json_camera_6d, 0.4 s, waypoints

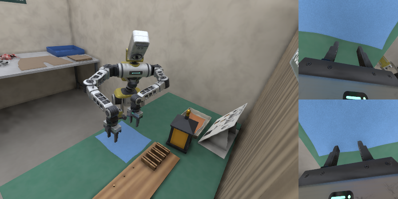R -237 246 953, -12 85 51, 79 39 -47, 52. L -114 177 1103, -12 85 50, -79 -39 47, 52. Base. Camera 1596, 13 -86 -50
{"right": {"position": [-0.237, 0.246, 0.953], "rotation": [0.600, -0.346, 0.722, 0.791, 0.394, -0.468], "gripper": 0.052}, "left": {"position": [-0.114, 0.177, 1.103], "rotation": [-0.603, 0.339, -0.722, -0.788, -0.393, 0.474], "gripper": 0.052}, "base": [0.000, 0.000, 0.000]}

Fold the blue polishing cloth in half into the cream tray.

{"right": {"position": [-0.237, 0.281, 0.940], "rotation": [0.600, -0.341, 0.724, 0.791, 0.392, -0.470], "gripper": 0.052}, "left": {"position": [-0.115, 0.211, 1.089], "rotation": [-0.603, 0.335, -0.724, -0.789, -0.390, 0.476], "gripper": 0.052}, "base": [0.000, 0.000, 0.000]}
